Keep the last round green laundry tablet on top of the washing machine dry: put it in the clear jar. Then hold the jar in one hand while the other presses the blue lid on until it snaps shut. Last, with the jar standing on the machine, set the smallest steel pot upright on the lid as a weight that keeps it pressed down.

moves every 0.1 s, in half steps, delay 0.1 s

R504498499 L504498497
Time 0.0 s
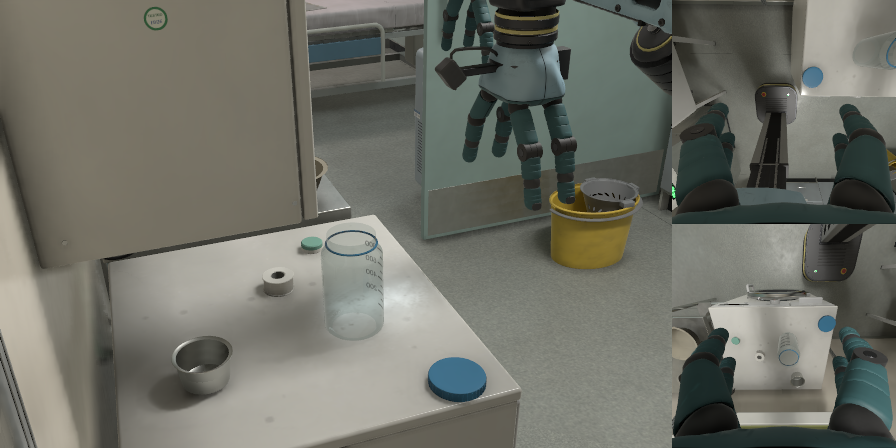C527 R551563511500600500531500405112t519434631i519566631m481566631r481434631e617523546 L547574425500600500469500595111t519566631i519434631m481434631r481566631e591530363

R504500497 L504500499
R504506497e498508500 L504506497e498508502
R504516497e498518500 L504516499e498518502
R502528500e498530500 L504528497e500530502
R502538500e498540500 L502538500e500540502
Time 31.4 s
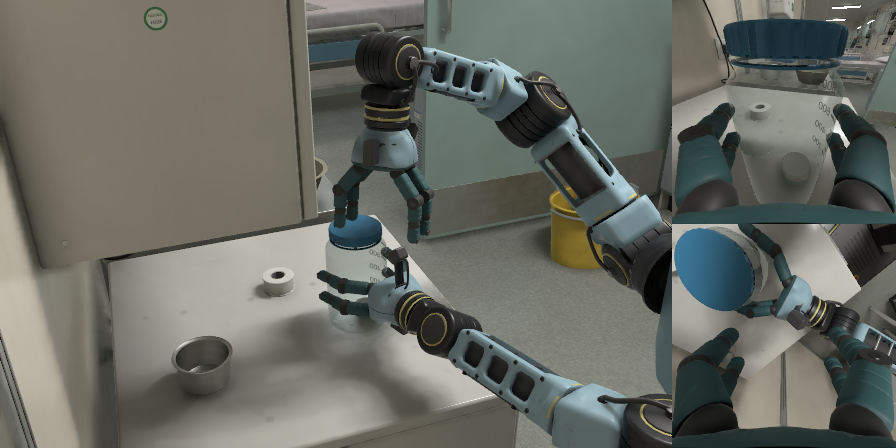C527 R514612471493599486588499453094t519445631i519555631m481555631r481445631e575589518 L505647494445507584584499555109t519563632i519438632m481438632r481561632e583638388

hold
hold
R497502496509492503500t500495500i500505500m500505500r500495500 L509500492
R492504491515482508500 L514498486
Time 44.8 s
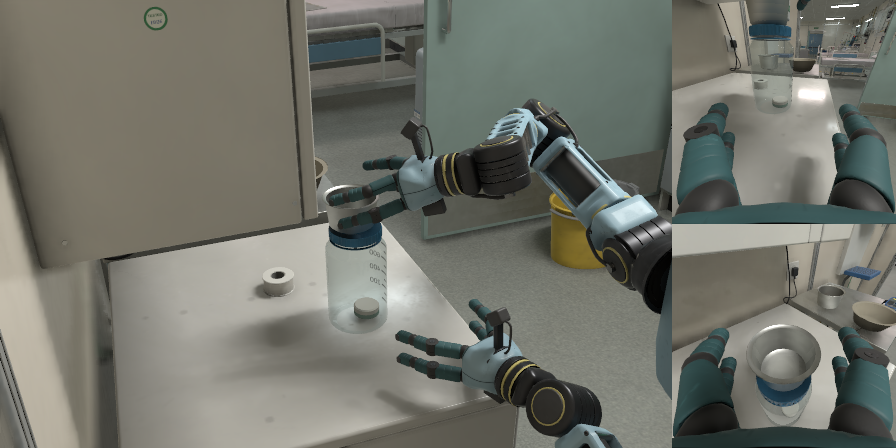C527 R507610494413532537539499592112t519435631i519565631m481565631r481435631e583608543 L535652462445507583584500555111t519566631i519434632m481434632r481566631e596666348

R551426477
R547430478
R541438481
R528460487
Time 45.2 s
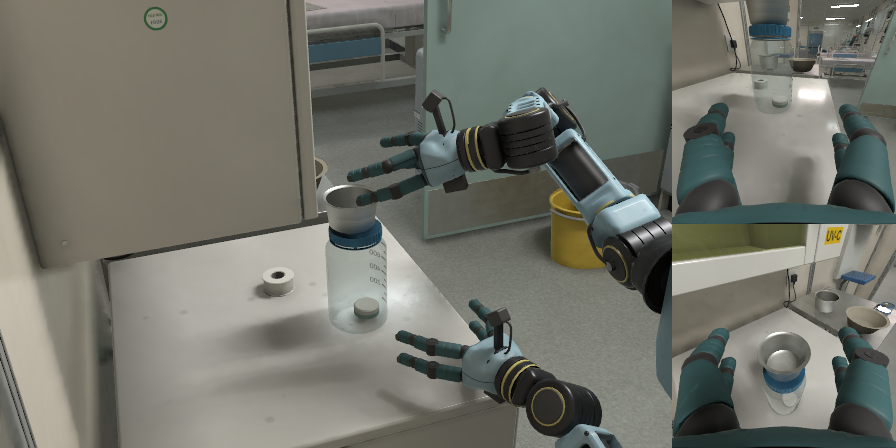C527 R514599490413532537538499592112t519435631i519565631m481565631r481435631e585602540 L535652461445507583584500555111t519566631i519434632m481434632r481566631e596666348

R517476493
hold
hold
hold
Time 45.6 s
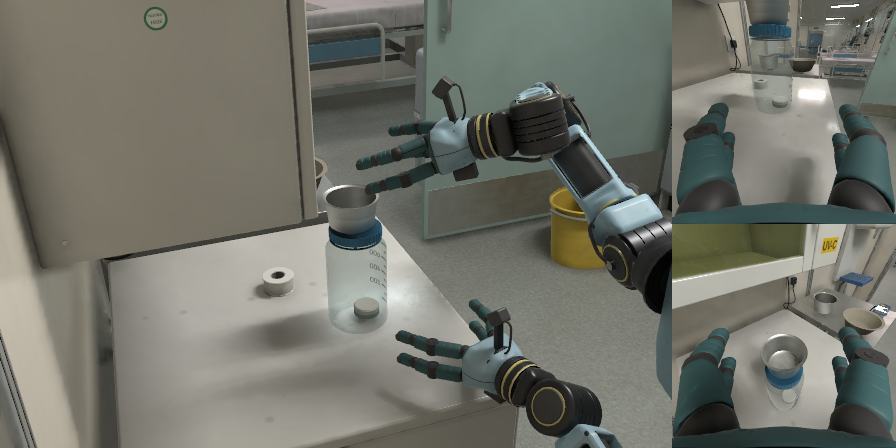C527 R516595489413532537539499592112t519435631i519565631m481565631r481435631e586599539 L535652462445507583584500555111t519566631i519434632m481434632r481566631e596666348

hold
hold
hold
hold
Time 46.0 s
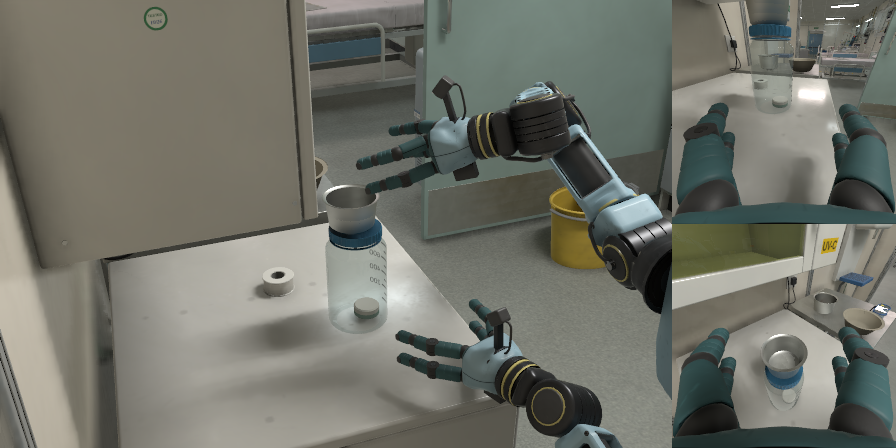C527 R516595489413532537539499592112t519435631i519565631m481565631r481435631e586599539 L535652462445507583584500555111t519566631i519434632m481434632r481566631e596666348

hold
hold
hold
hold
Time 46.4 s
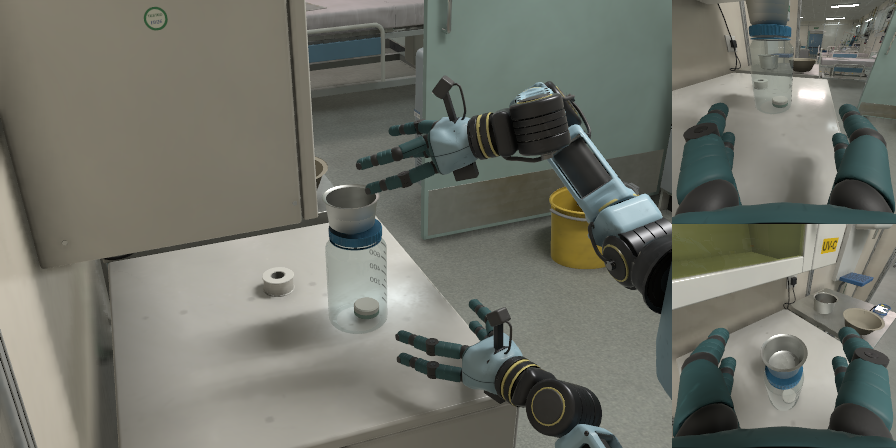C527 R516595489413532537539499592112t519435631i519565631m481565631r481435631e586599539 L535652462445507583584500555111t519566631i519434632m481434632r481566631e596666348

done
